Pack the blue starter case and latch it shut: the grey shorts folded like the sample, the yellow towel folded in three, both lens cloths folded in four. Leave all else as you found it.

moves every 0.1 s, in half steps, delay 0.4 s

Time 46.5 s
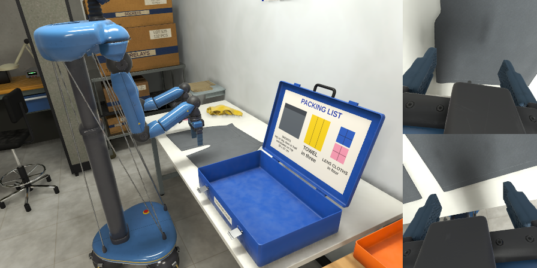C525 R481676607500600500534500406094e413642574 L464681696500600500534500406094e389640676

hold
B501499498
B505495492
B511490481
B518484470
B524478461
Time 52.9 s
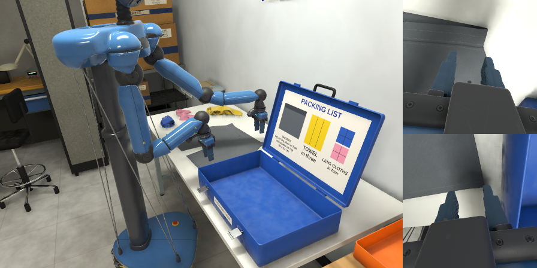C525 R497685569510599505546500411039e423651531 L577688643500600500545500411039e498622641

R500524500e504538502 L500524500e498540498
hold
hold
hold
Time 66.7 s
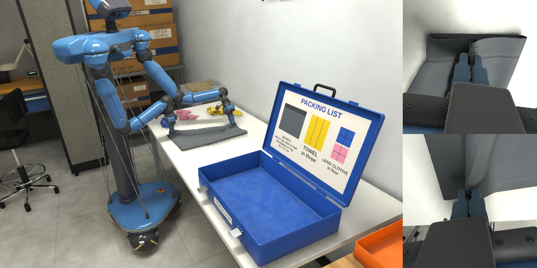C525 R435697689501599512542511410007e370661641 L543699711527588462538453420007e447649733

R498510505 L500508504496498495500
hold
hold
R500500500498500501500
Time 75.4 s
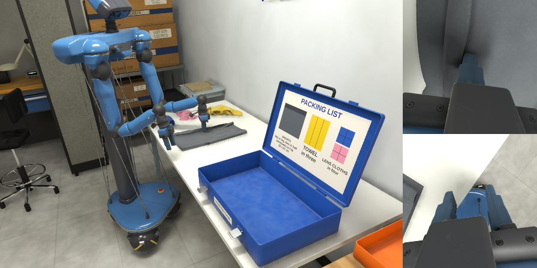C525 R443687613519598492461500408045e361663632 L491705703500600500522500402000e416661727

L493498535
L493498535
L492498536
L491496539
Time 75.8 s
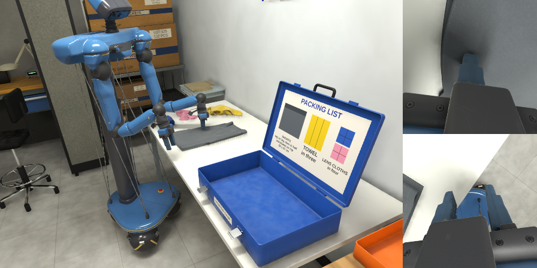C525 R443687613519598492461500408045e361663632 L489705711500600500522500402000e413662729

L492496536
L493496534
L492490532
L493484529
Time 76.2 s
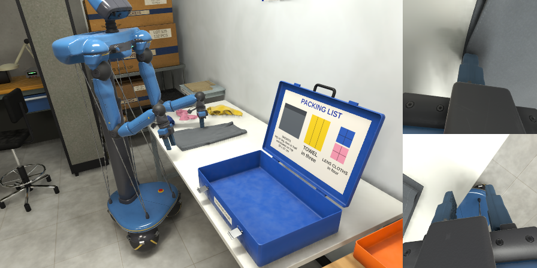C525 R443687613519598492461500408045e361663632 L487704720500600500522500402000e409662731

L494478527
L496472526500502500510
L499470522500508496508
L502470521501512493513
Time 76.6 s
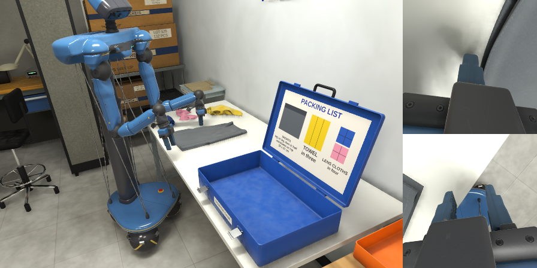C525 R443687613519598492461500408045e361663632 L485703726500600500522500402000e408662732

L505468517502516490500
L509468516503518486508
L508470514502518488500
L509474511501514491500
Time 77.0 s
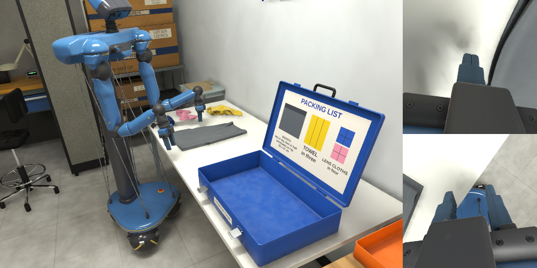C525 R443687613519598492461500408045e361663632 L484697732501600500519499402006e407662733

L508480508501510493500
L504488505500506496500
hold
L500498500500500500503
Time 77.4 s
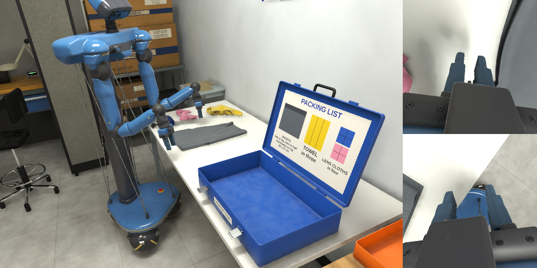C525 R443687613519598492461500408045e361663632 L486691736510599500506500400018e406662733

hold
hold
hold
hold
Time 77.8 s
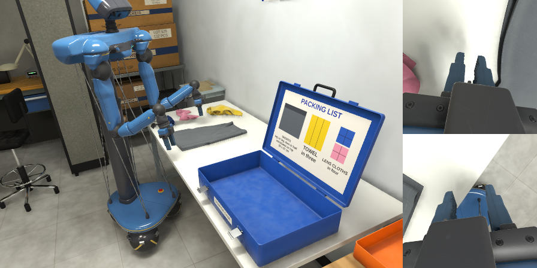C525 R443687613519598492461500408045e361663632 L487688737514599500501500400018e406662733

B501499502
L500500500 B502494510
B505488520
R498500496 B508482531
B511477541
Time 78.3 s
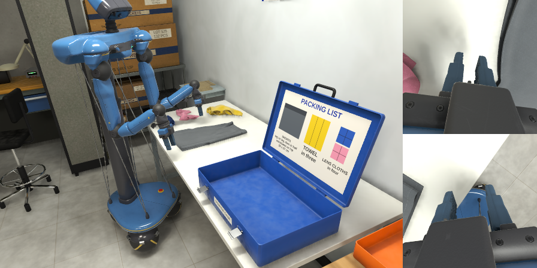C525 R443686613519598492462500408045e361663632 L487688737513599500501500400021e406662733

B513472550
L501500497 B516467557
B518464564
B520461570
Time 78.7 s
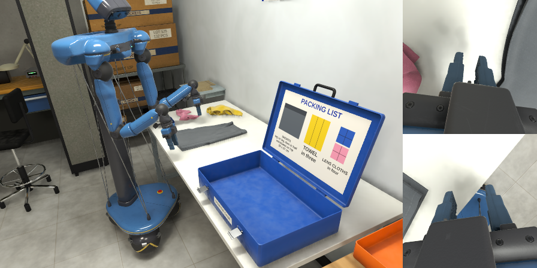C525 R450686613520598494470500405045e366663624 L482688740513599501510500401021e403662729

B521459574
B521457576
B521457577
B522457577
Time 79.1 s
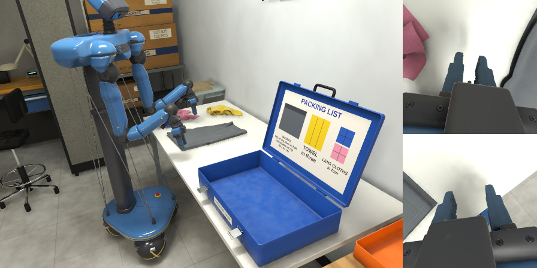C525 R463686614521598497486500401045e376663613 L474688745513599503527500404021e398662722

B522458575
B520460571
B518462567
B516466561
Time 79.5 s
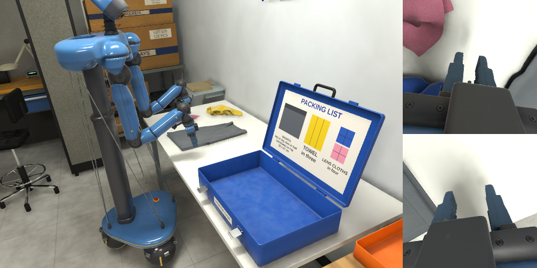C525 R481686619520598502510500401045e396663599 L460688749512599506549500413021e392662709

B514471553
B512475544
B509480535
B506486524
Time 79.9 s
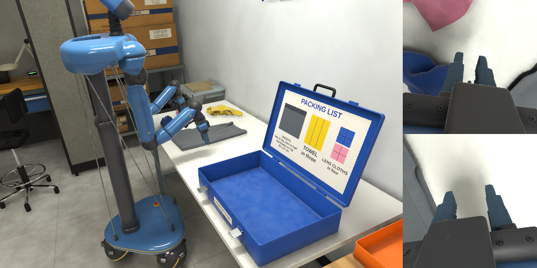C525 R496687627519598507531500405045e418663589 L448688750510599509566500425021e389662696

B503492514
hold
hold
hold
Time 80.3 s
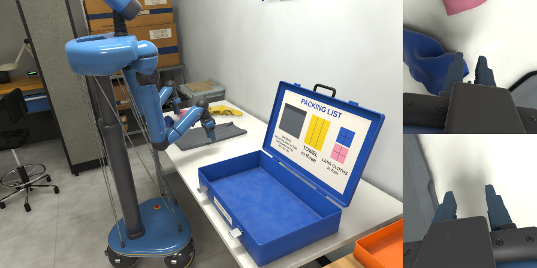C525 R504687633518598509543500410045e434663585 L440688749509599510576500435021e389662686

hold
hold
R505500503500498500500 L511498496500504500500
R507498508498494499500 L520498494502508501500
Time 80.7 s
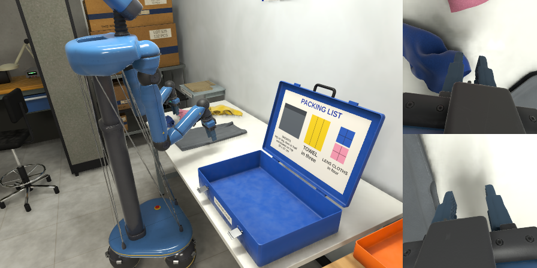C525 R504686634518598509544500410045e435663585 L439688749509599510576500435021e389662686

R514496518497488496500 L536496491504514500500
R521496526497484496500 L551496487504522500500
R527496531497480496500 L564494482504528500500
R531496533495476496497 L574492480506530501503
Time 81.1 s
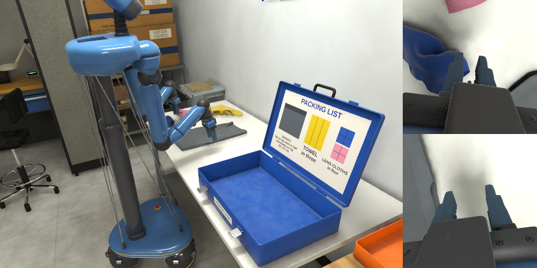C525 R505686635518598509546500411045e436663586 L442687748509599510574500433021e390662686

R530494534495474496500 L577492479507530499500
R530492534495476496500 L575492478507532499504
R530492534495476496500 L570492478507532499500
R530492534496476494500 L569490480507532499500
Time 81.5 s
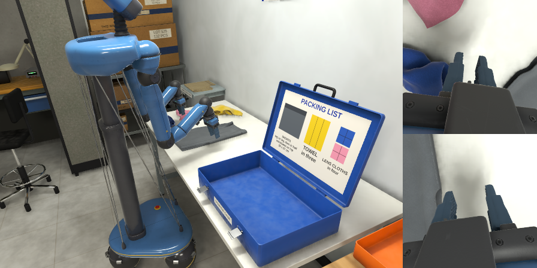C525 R510686641520598509559496419045e442662591 L455686745511599513560504420021e395662689

R531492533496476494500 L569490480507532499500
R531492533495476496500 L569490477506532501500
R531490533495476496500 L568490479506532501500
R532490531495476496500 L567490481505532498504
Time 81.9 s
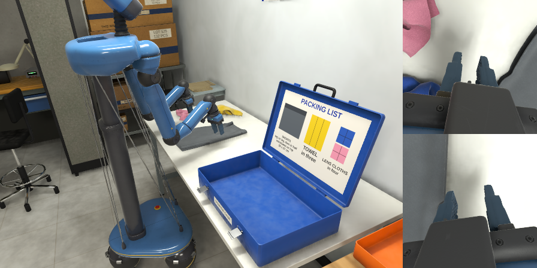C525 R516684648521597510572491431042e447661595 L469685741514598515541508409025e400661691

R530490530497476496500 L563490479505532498500
R530490530498474495497 L561488478507532499505
R530490530496476494500 L561488480507532499500
R530490530495476496500 L559488479506530501505
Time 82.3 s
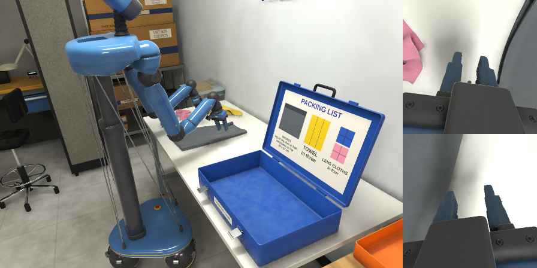C525 R524682657523597510584486447042e455658603 L487683736518597516515514402025e411658693

R530490530496474500500 L557488479503530504500
R529490527494474504500 L555488478501532507500
R529490527494476504500 L555490478498532508500
R529488527493476505500 L552488479498530508503
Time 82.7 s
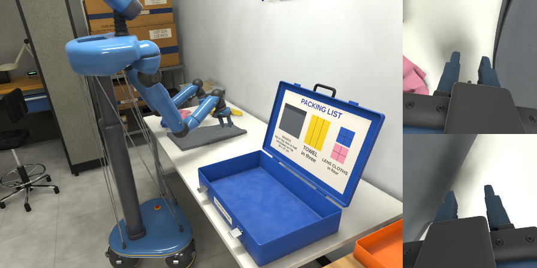C525 R531680663524596512592481465039e461655608 L500680732521596516491519402031e420654694

R527488526493474505500 L551486478498530508500
R527488526495474506500 L551486478498532508500
R528486525495476506500 L548486479498532508500
R528484525493476505500 L545486480498530508500
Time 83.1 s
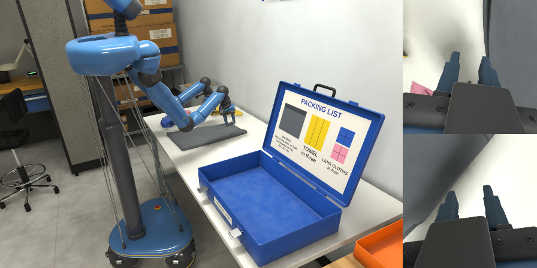C525 R536679669519597511597483482039e467651613 L511678728519597512469517406034e428650695

R528486525493474505500 L545486480498530508500
R528486525493474505500 L547486480498532508504
R529484523493476505500 L545486480500532509500
R529484523495476506500 L543484481500530509505
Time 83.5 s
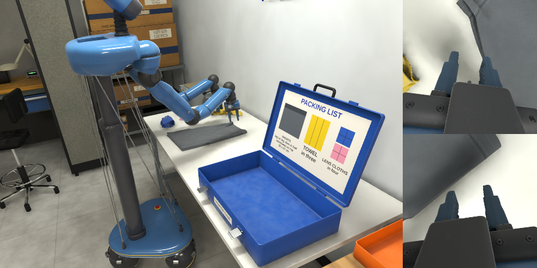C525 R544675676512599509599488505039e478641621 L524675722514599506444513418034e442640697

R529484523495474506500 L540484481498530508500
R530484521493474505500 L538484481498530508506
R526484519494478504500 L535484483498528508500
R521484517496482503500 L528486487499524506500
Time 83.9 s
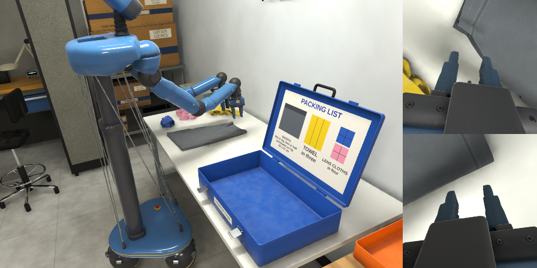C525 R549673680506600505597493522039e484633626 L533673718508600503427508432034e451632697

R514488511496486503500 L519490489498516504500
R508492506497492501500 L511492492499510502500
hold
hold
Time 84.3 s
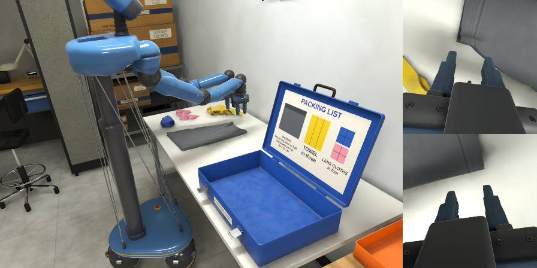C525 R556669685501600501591499541039e494616634 L542669715501600501413501451040e463615697

hold
hold
L500500500
R500508500e502506501 L500506500e502502501
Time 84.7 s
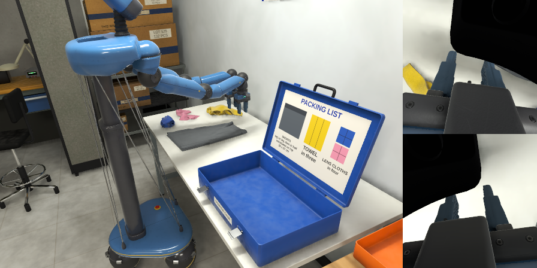C525 R557668686500600500590500545039e495612635 L543668714500600500411500455040e465612697

R500520500e502518501 L500520500e502516501
R500534500e502532501 L500534500e502530501
R500546500e501538498 L500546500e500538500
R500544500e501536498 L500542500e500536500
R500534500e502534501 L500534500e502532501
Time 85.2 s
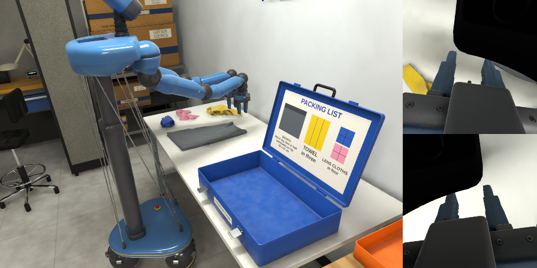C525 R557670686500600500590500544039e495613635 L543670714500600500411500455040e465612697

R498532499e502534501 L500532500e502534501
R498532499e502536501 L498532499e500536500
R500534500e502536501 L498534499e500536500
R500536500e502536501 L500536500e502536501
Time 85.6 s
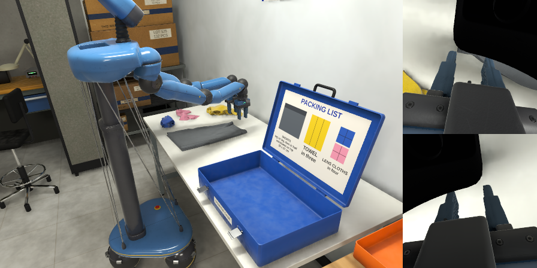C525 R557679686500600500590500544039e495620635 L543679714500600500411500455040e465619697

R500536500e502538501 L500536500e502536501
R500536500e500538500 L500536500e502536501
R498536499e500536500 L498536499e500536500
R498530499e500534500 L498530499e500534500
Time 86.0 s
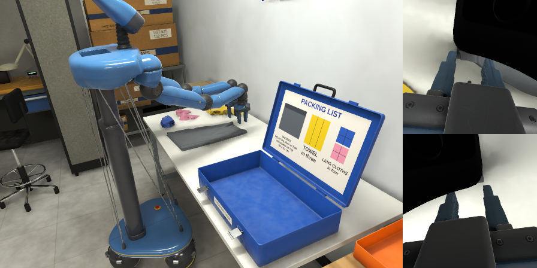C525 R557688686500600500590500544039e495630635 L543688714500600500411500455040e465629697

R500526500e502532501 L500526500e502532501
R500518500e502532501 L500518500e502530501
Re502518501 Le502518501
hold
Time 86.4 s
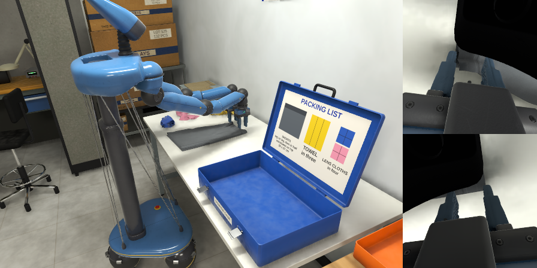C525 R557696686500600500590500544039e495638635 L543696714500600500411500455040e465637697

hold
hold
hold
R500504500 L498504499
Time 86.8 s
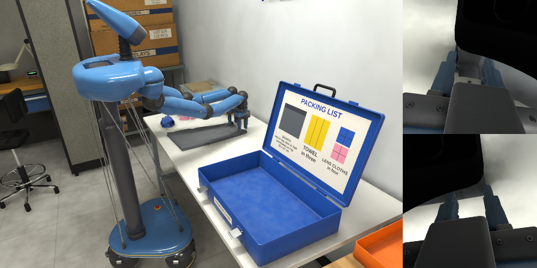C525 R557698686500600500590500544039e495642635 L543698714500600500411500455040e465641697

R500506500 L498508499
R498510499 L498512499
R498516499500498500500 L499516497
R497522501 L497522496
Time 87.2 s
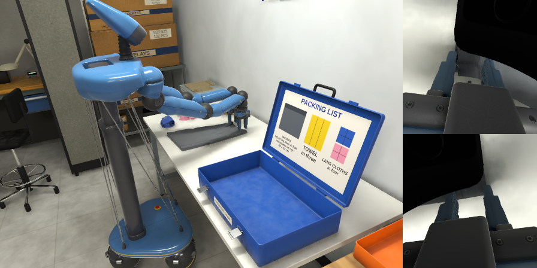C525 R557698686500600500590500544039e495642635 L543698714500600500411500455040e465641697

R497522501 L496524498499500502500
R498522499 L496522498
R498520499501500503500 L496518498
R498514499 L496514498
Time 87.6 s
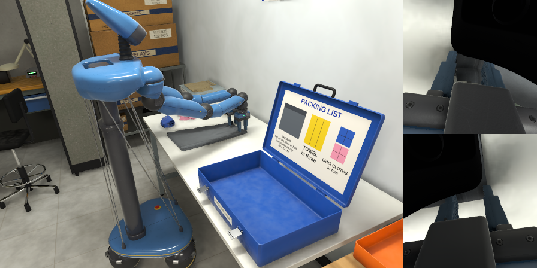C525 R557701686500600500589500545039e495642635 L543701713500600500411500455040e464642697

R498506499500500500500 L498508499
hold
hold
hold
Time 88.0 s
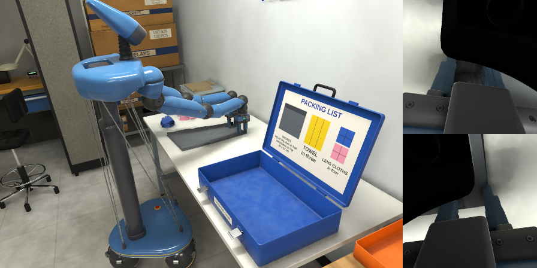C525 R556706686499600500589501545039e495641635 L542706713500600500411500455040e464642697

R500504500500500500496 L498504499500500500496
hold
hold
L500504500
hold
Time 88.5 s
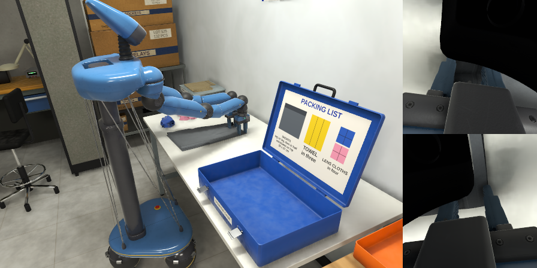C525 R556706686499600500589500545039e495641635 L542706713500600500411500455040e464642697

hold
hold
L500504500499500502497
hold
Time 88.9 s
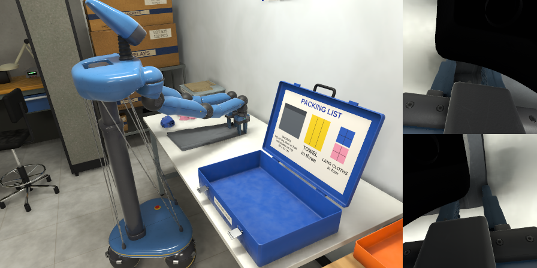C525 R556706686499600500589501545035e495641635 L542706713500600500411500455040e464642697

hold
hold
hold
hold
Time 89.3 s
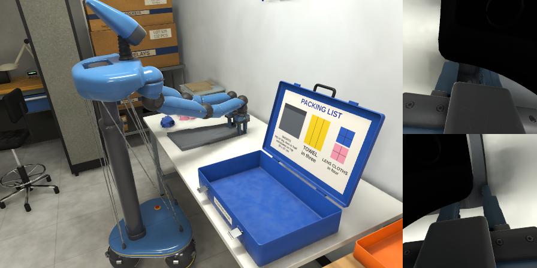C525 R556706686499600500589501545035e495641635 L542706713500600500411500455033e465641697

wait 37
R500504500500500500496 L498504499500500500497
R496504498 L496504498
R495504497 L495504497500500500496
R495504497500500500496 L493504497500500500496
R495504497 L493504497
R495504497500500500496 L495504497499500502496
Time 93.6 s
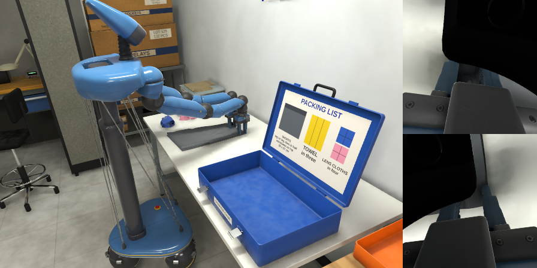C525 R556706686499600500589501545034e495642635 L542706713500600500411500455033e464643696

R495504497 L495504497
R495506497500500500496 L494504499500500500496
R493504497 L493504497
R493504497500500500496 L493506497501500503496
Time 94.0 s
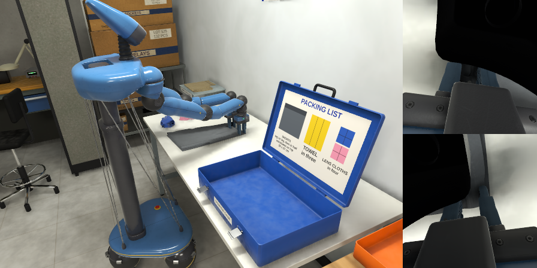C525 R555706686499600500589500545028e494644635 L541706712500600500411500455027e463645696

R495506497
R496506498499500502496 L496504500499500502496
hold
R498506499497500501497 L497506501500500500497
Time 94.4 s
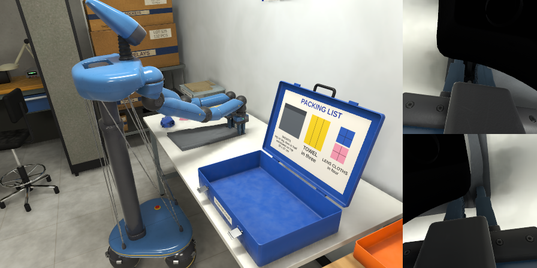C525 R554706685500600501589500545020e493647634 L540706712501600500411501455019e462647696

hold
R498506499500500500497 L500504500499500502497
hold
R500506500499500502497
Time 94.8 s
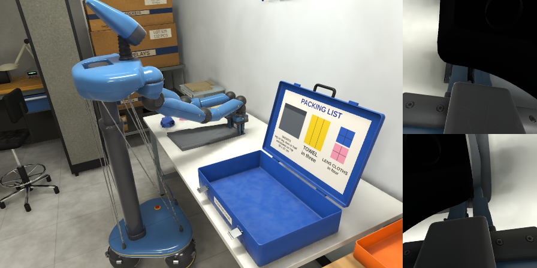C525 R554706685500600500589500545011e493647634 L540706711500600500411500455009e461648695

L497508501500500500500
R499506497500500500504
L499506502500500500509
hold
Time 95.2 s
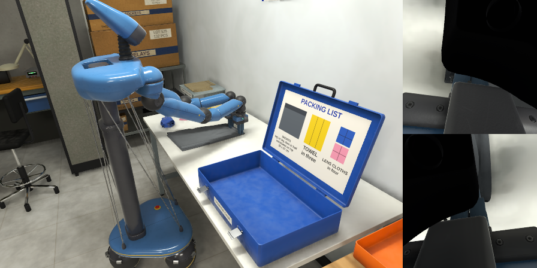C525 R553706685500600500589500545007e492648634 L540706711500600500411500455005e462647695

hold
R500506500497500501497 L499506502499500502506
R500506500497500501497
hold
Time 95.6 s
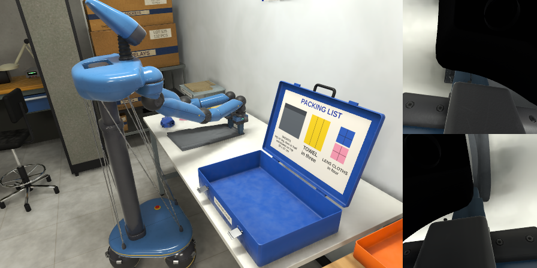C525 R553706685500600501589500545003e492648633 L540706711501600500410501455005e461648695

R500506500500500500500
hold
L499506502500500500506
hold
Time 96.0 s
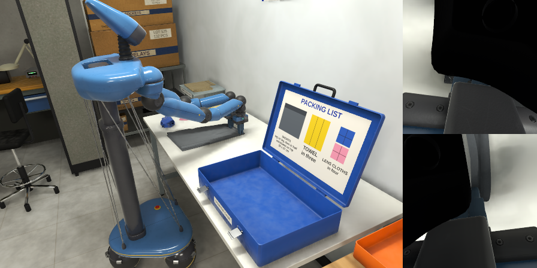C525 R553706685500600500589500545005e493647634 L539706711500600500410500455006e461648695

R499506497499500502506
hold
hold
hold
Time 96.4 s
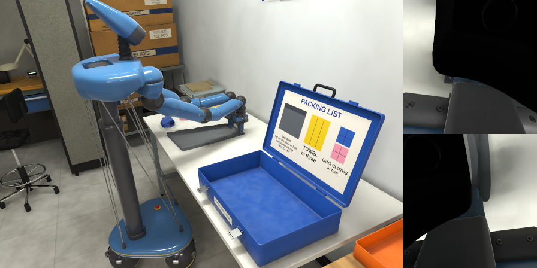C525 R553706685500600500589500545003e492647634 L540706711500600500410500456005e461648695

hold
L501506503499498502510
L503504504499498502520
L508502506
L509498509500498500527
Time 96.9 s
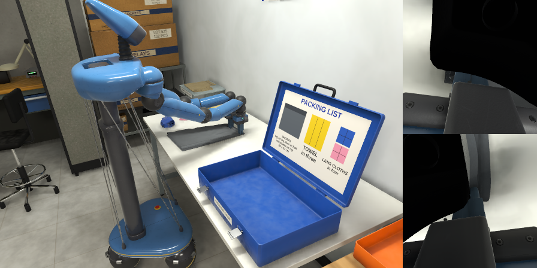C525 R553706685499600500589500545004e493647634 L540706711501600500410501456005e461648695

L507488508500492500500
L505476507500484500523
L503470508502480501500
L501472507501478503500
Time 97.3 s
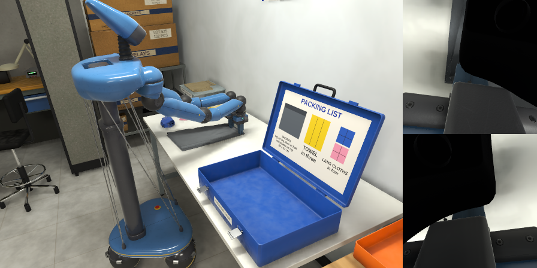C525 R553706685499600500589500545004e493647634 L541706712500600500411500455016e463645696

L502482505497474501500
L499492506497468501500
L497496505497464501500
L498496504497464501503
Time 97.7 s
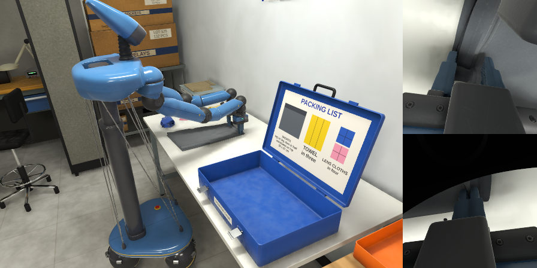C525 R553706685499600500589500545004e493647634 L541700714499600500418499442039e464643697

L498498504497464501500
L497498505496464500500
L497498505495464502500
L499498506496464503500
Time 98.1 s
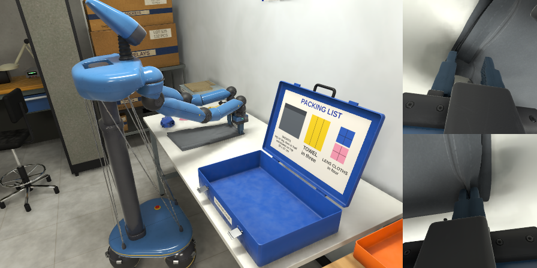C525 R553706685499600500589501545004e493647634 L541698715499600498436498423039e464642698

L499498506497464501500
L497500505496462500500
L497500505496462500500
L500498504497464501503
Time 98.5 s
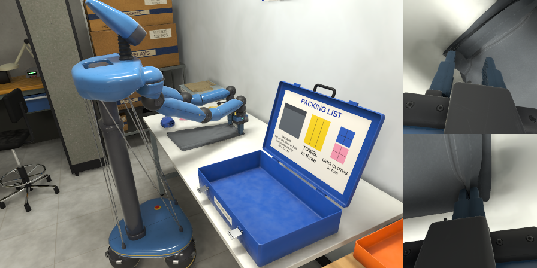C525 R553706685499600500589501545004e493647634 L541698716499600495460495408042e464642700

L497498505497464501500
L497498505496464500500
L499500506495464502500
L499500506496464503500
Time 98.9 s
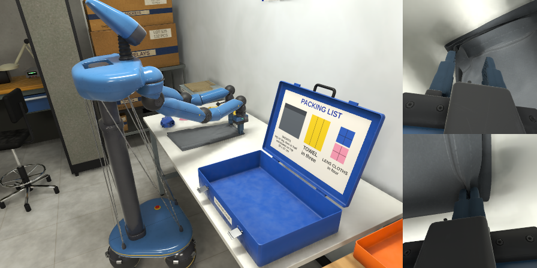C525 R553706685499600500589501545004e493647634 L540698717501600492488492401042e463643701

L497500505497464501500
L497500505497464501500
L497500505497468501500
L497500505497472501500
